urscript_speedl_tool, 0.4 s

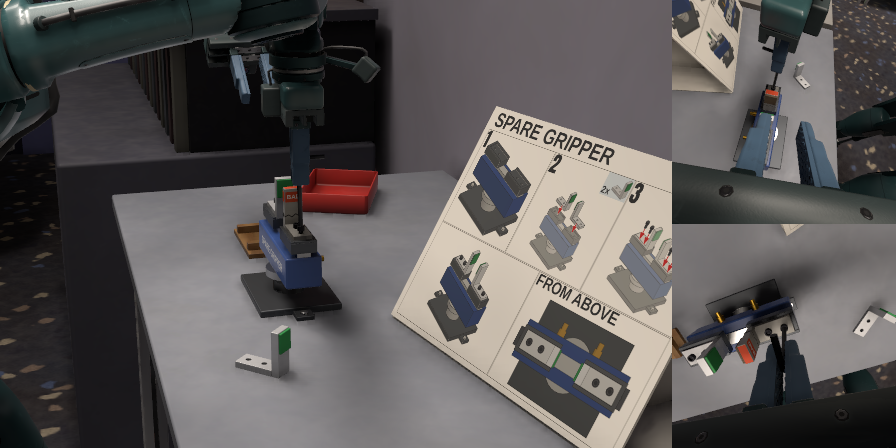R -44 350 1256, 1 100 0, 16 0 -99, 5. L -106 276 1406, 23 58 -78, -96 0 -27, 26. Base. Camera 541, 0 31 95, 100 0 0

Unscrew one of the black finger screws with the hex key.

speedl(in_tool([0.001, 0.000, 0.000, 0.01, 0.01, -1.56]), a=5) # right
rq_move(255) # right
speedl(in_tool([0.000, 0.000, 0.000, 0.00, 0.00, 0.00]), a=5) # left
rq_move(195) # left
set_base([0.000, 0.000, 0.000])
